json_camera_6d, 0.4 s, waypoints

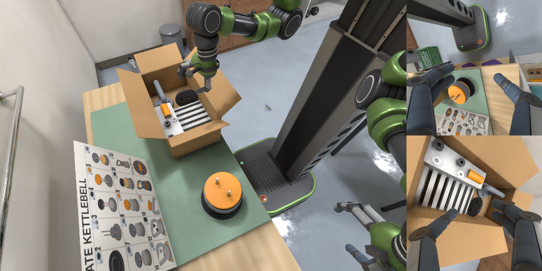R -44 -190 715, -43 30 85, -71 -70 -12, 60, tips 0 -39 146, 12 38 147, -12 38 147. L 333 215 452, 2 14 99, 8 99 -14, 70, tips 0 44 145, 12 -43 147, -12 -43 147. Base. Camera 776, -5 -55 -83
{"right": {"position": [-0.044, -0.190, 0.715], "rotation": [-0.559, 0.655, -0.509, -0.709, -0.695, -0.116], "gripper": 0.060, "thumb": [0.000, -0.039, 0.146], "index": [0.012, 0.038, 0.147], "middle": [-0.012, 0.038, 0.147]}, "left": {"position": [0.333, 0.215, 0.452], "rotation": [0.997, -0.082, -0.008, 0.080, 0.986, -0.145], "gripper": 0.070, "thumb": [0.000, 0.044, 0.145], "index": [0.012, -0.043, 0.147], "middle": [-0.012, -0.043, 0.147]}, "base": [0.000, 0.000, 0.000]}

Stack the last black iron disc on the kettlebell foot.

{"right": {"position": [-0.085, -0.242, 0.788], "rotation": [-0.854, 0.374, -0.361, -0.487, -0.820, 0.302], "gripper": 0.060, "thumb": [0.000, -0.039, 0.146], "index": [0.012, 0.039, 0.147], "middle": [-0.012, 0.038, 0.147]}, "left": {"position": [0.333, 0.215, 0.452], "rotation": [0.997, -0.082, -0.009, 0.080, 0.986, -0.146], "gripper": 0.070, "thumb": [0.000, 0.044, 0.146], "index": [0.012, -0.043, 0.147], "middle": [-0.012, -0.043, 0.147]}, "base": [0.000, 0.000, 0.000]}
